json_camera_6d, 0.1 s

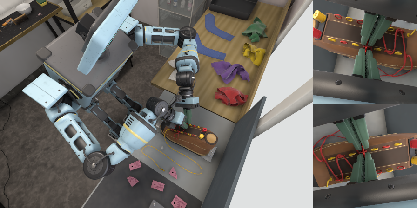R 136 106 776, 64 46 62, 66 7 -74, 3. L 157 84 793, 12 97 20, -66 -7 75, 3. Base. Camera 876, -4 -49 -87
{"right": {"position": [0.136, 0.106, 0.776], "rotation": [0.390, -0.883, 0.261, 0.664, 0.074, -0.744], "gripper": 0.003}, "left": {"position": [0.157, 0.084, 0.793], "rotation": [-0.741, 0.221, -0.634, -0.661, -0.074, 0.747], "gripper": 0.003}, "base": [0.000, 0.000, 0.000]}

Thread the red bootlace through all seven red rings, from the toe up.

{"right": {"position": [0.135, 0.106, 0.776], "rotation": [0.390, -0.883, 0.262, 0.665, 0.073, -0.743], "gripper": 0.000}, "left": {"position": [0.157, 0.084, 0.793], "rotation": [-0.737, 0.216, -0.640, -0.666, -0.074, 0.742], "gripper": 0.017}, "base": [0.000, 0.000, 0.000]}
